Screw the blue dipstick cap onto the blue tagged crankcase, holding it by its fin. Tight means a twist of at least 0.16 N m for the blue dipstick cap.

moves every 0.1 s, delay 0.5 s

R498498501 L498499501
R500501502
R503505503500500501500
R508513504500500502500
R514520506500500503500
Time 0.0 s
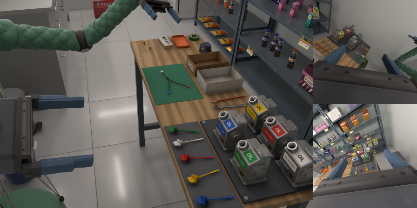C538 R469583337593520530527520406110e394691290 L509606512546530416423467446110e398670603

R521531510501500506500
R526538513501500508500 L499498501
R529543514501500510500
R530546514501501512460
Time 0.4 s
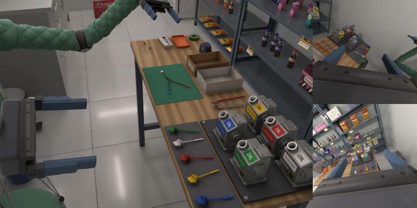C538 R471585338593520530526520406110e393691290 L509606512546530416423467446110e398670603

R529546515502501513460
R528546516502500513460
R528547516502500513460
R527547516501500514460
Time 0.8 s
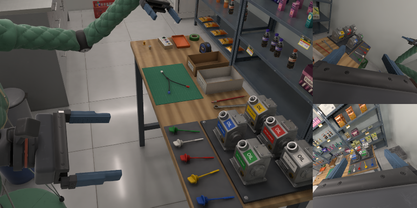C538 R482601342590530531524524406110e390698293 L509606512546530416423467446110e398670603

R526547517501501514461
R525546518502501514500e511500505
R524547518502500514500e512502508
R524548519502500514500e513502509
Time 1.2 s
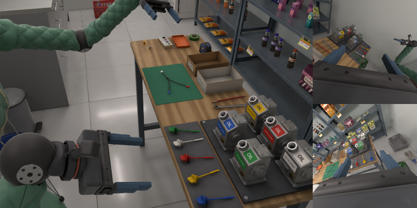C538 R495621348583545531518531407068e388699294 L509606512546530416423467446110e398670603

R522547518501500513500e513503510
R520546518501501511500
R520548518501500510500
R519548518501500509500
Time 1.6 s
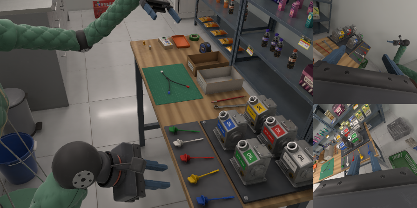C538 R506641355573561532511536407029e391700296 L509606513546530416423467446110e398670603

R516542516501500506500
R513537513
R509528509500500501500e502513514
R505517506e502510511
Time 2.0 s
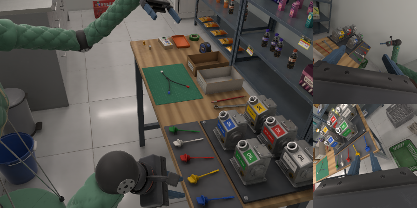C538 R516662363562572533504539408029e395702300 L509606512546530416423467446110e398670603

R502508504
hold
hold
hold
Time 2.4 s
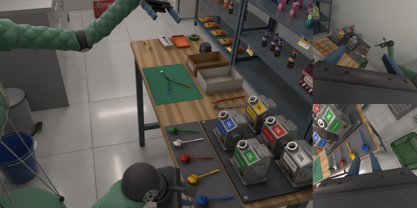C538 R522678368557575534502540408029e395706304 L509606512546530416423467446110e398670603

hold
hold
hold
R498496501
hold
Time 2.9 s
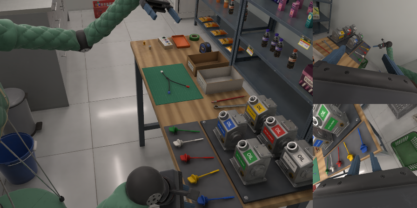C538 R523681369557575534502540408029e395707305 L509606513546530416423467446110e398670603

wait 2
R501502502
R504506504
R508512506500501500500
R510515507
R509514507
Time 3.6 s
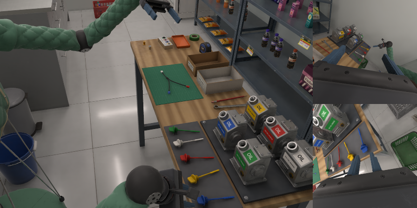C538 R522680369557575534502540408029e395707305 L509606512546530416423467446110e398670603

R506509506501500500500
R504506504
R503504504
R503503505
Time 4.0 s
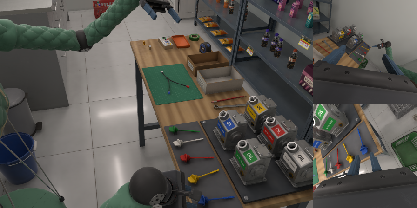C538 R526685371557575533501540408029e396709307 L509606512546530416423467446110e398670603

R501502507
R500501508
R499499508
R498498508
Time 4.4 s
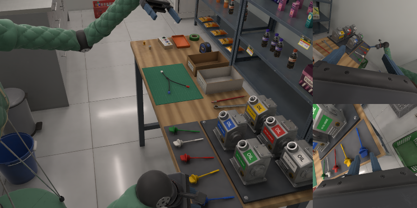C538 R528689373557575534501541409029e396710309 L509606512546530416423467446110e398670603

R497498507
R498498505
hold
hold
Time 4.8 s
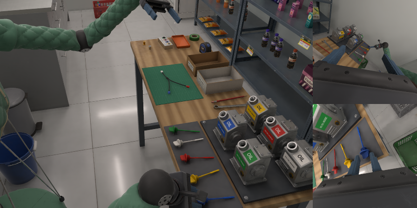C538 R529690375557575534501541409029e397711311 L509606513546530416423467446110e398670603

R499498500500500500470
hold
hold
hold
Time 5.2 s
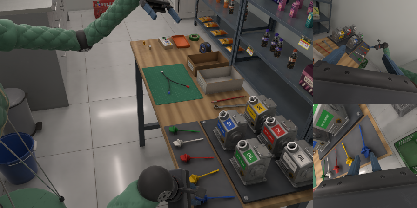C538 R529690377557575534501541409029e398711312 L509606512546530416423467446110e398670603

hold
hold
hold
hold
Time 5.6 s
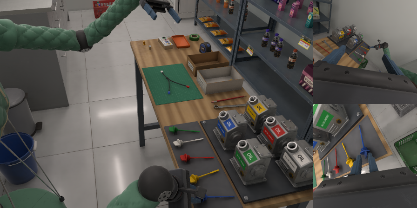C538 R529690377557575534501541409008e398711312 L509606512546530416423467446110e398670603

R498494501
R498488502
R499477503500500503500e520492505
R499468505501499507500e532486507
R500458511502499511500e544480510
R500453516503500514500e550477516
R500450523505500516500e554473520
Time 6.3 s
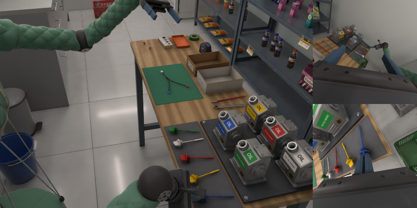C538 R529689377557575534501541409004e398711312 L509606512546530416423467446110e398670603

R499451529506500517500e552461509
R499453534507501517500e548449497
R500456535507502517500e543444493
R501459538508503517500e541445498
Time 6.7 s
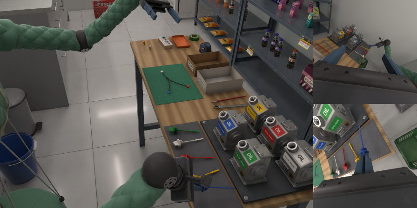C538 R529676380548580536496543410004e414703315 L509606512546530416423467446110e398670603

R502462541508504517500e538448503
R504467542508504517500e535454510
R505469542507504517500e534460517
R506472544507505518500e534469527
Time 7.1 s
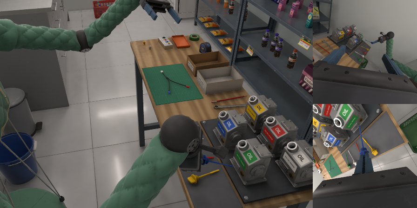C538 R529657392529586542484548414004e432684314 L509606512545530416423467446110e398670603

R506475546506505518500e533474532
R508480547505505517500e531477535
R509482547504505517500
R509489541503504514500
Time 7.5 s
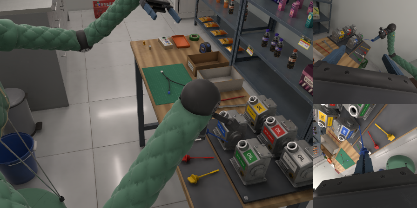C538 R531644406512586549470550419004e443668315 L509606512546530416423467446110e398670603

R508497534502503510500
R506501522502503505500
R503504511 L498498499
R501503503
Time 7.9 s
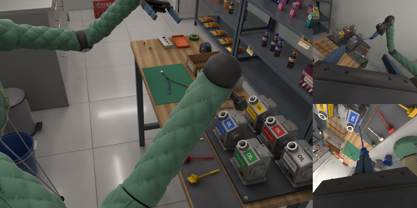C538 R535634427492582556450545426004e459654329 L509606512545530416423467446110e398670603

R500501501
hold
R499499501 L499499501
hold
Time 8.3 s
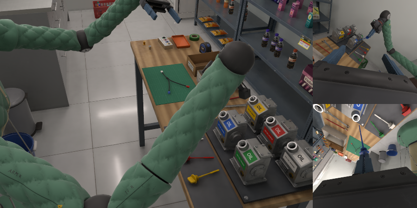C538 R538633439484579559441540430004e463654338 L509606513545530416423467446110e398670603

hold
R501502500
R504507501
R509516502
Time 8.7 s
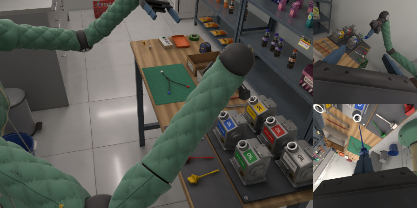C538 R539634440484579559441541430004e463655338 L509606513546530416423467446110e398670603

R514523503501500499500
R517530504
R518532504
R517530504
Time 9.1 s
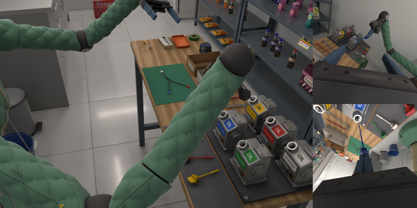C538 R540635440484579559441541430004e463655338 L509606513546530416423467446110e398670603

R516528504
R512522504
R508515502
R504509501
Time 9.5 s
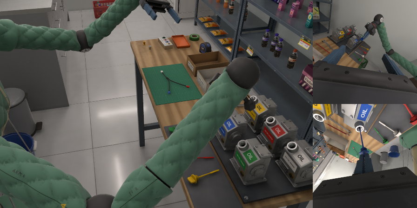C538 R546646441484578560441542430004e463658340 L509606513546530416423467446110e398670603

R502505501
R502502501
R501501501
R500500500501501500500
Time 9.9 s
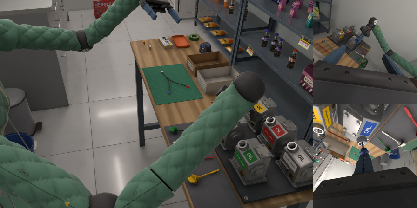C538 R552657443484578560442542430004e463661343 L509606513546530416423467446110e398670603

R499500500502504500500
R499499500505509501500
R499498500508514502500e491519498
R499498499510517503500
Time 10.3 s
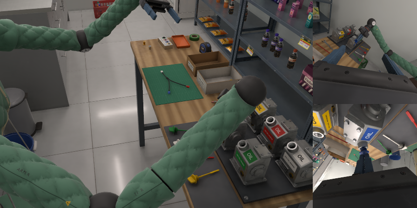C538 R554660443485578560442542430004e463662344 L509606513546530416423467446110e398670603

R499498500510517503500
R499499500509517502500
R499499500509517502500
R499498499509517503500
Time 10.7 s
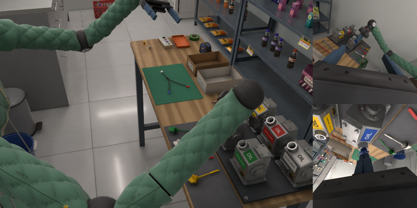C538 R554660443489575565435545438004e462664343 L509606513545530416423467446110e398670603

R499498500509516503500
R498498500508514502500
R499498500507512502500
R499498500505508501500
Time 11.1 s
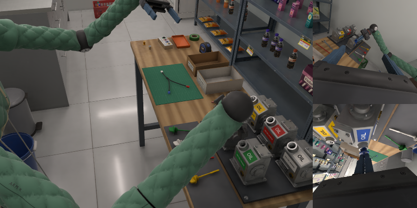C538 R554660443505565575421549462004e455673337 L509606513546530416423467446110e398670603

hold
R499498500500500500500
hold
hold
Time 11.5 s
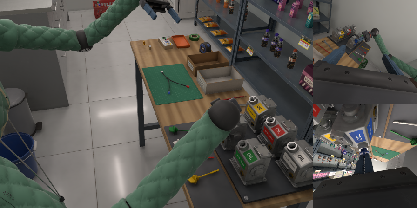C538 R554660443521555581414550489004e447681332 L509606513545530416423467446110e398670603

R499498500500500500536
hold
hold
R498498500
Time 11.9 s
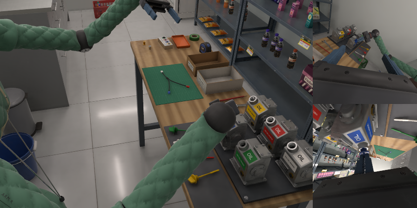C538 R554660443523554581413549492004e447681331 L509606513546530416423467446110e398670603

R498498500499499500500
R499498500494493498500
R499499501488485497500
R499499501478473494500
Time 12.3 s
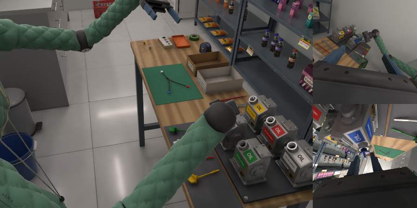C538 R554660443523554581413549492040e447681331 L509606513545530416423467446110e398670603

R499499501470463490500
R499497501466460486500
R498497501464459483500 L498498501
R498497500465459479500
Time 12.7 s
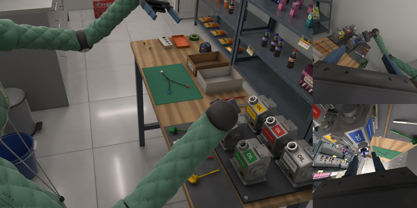C538 R554660443519558579415550484040e448680332 L509606513546530416423467446110e398670603

R498498500468458477500e520464524
R499499499471456475500 L498498499
R500499499474455474500
R500499499477453475500
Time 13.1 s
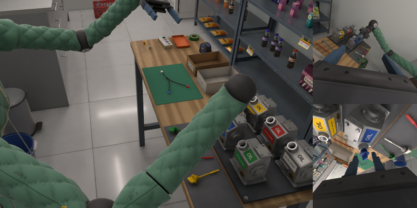C538 R554661443495589545453538420040e465656343 L509606513545530416423467446110e398670603

R500499500480451476500
R499499500482448479500
R499499499484448482500
R499499500484447486500
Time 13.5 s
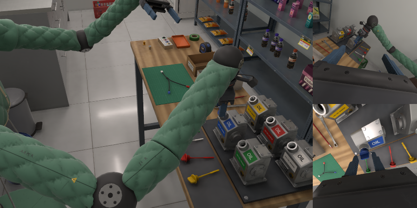C538 R554661443514599506519504402040e469643346 L509606513545530416423467446110e398670603

R499499500483447489500
R499498500481449492500
R499499500479449493500
R499499501477451494500 L499498501
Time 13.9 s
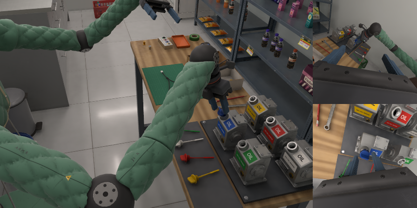C538 R554661443541591501574467441040e467637337 L509606513546530416423467446110e398670603

R499498500475452494500
R499498500474452493500
R499498500473452493500
R498498500473452493500
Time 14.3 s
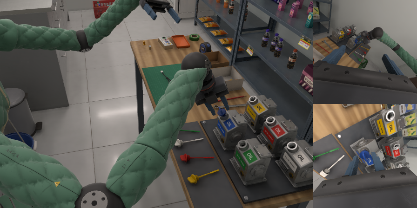C538 R554661443549587511585450516040e464632329 L509606512546530416423467446110e398670603

R498497500474454494500
R499498500478461495500
R499498501483471496500
R499498500491484498500 L499499500
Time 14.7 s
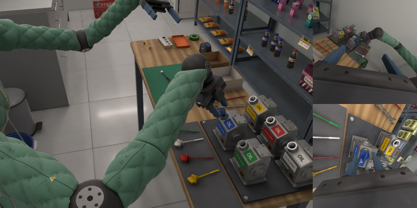C538 R554661443549586512546463581040e464626327 L509606513545530416423467446110e398670603

R498499500497494499500
hold
R499499500
hold
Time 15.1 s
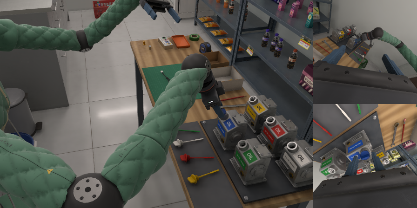C538 R554661443548587512496489599040e464621327 L509606513546530416423467446110e398670603

hold
R498498500500500500460
hold
R499498500
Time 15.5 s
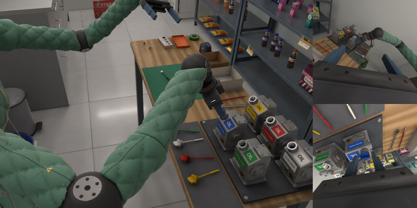C538 R554661443549587512487494599040e464620327 L509606513546530416423467446110e398670603

hold
hold
hold
R499498500504507501500
R499498500511520503500
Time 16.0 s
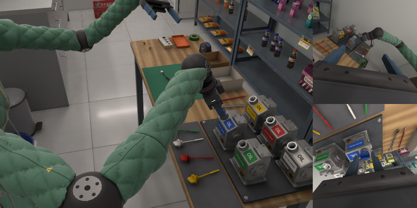C538 R554661443549587512487494599025e464620327 L509606513546530416423467446110e398670603

R499498500518533504500
R499498500524542506500
R499498500526546506500
R499499500527549507500e503517509
R499499500527549507500
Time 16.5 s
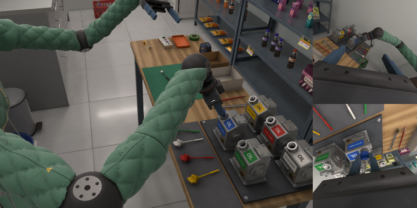C538 R554661443548587512494490599025e464621327 L509606513546530416423467446110e398670603

R499499500527549507500
R499499499527549507500
R499499499528550507500
R499499499528549507500
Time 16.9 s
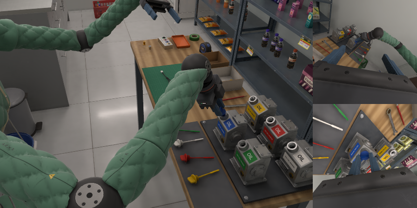C538 R554661444549587512551461576025e464627328 L509606513546530416423467446110e398670603

R499499499527548507500 L498498499
R499499500527548507500
R499499500528549508500
R499499500528550508500
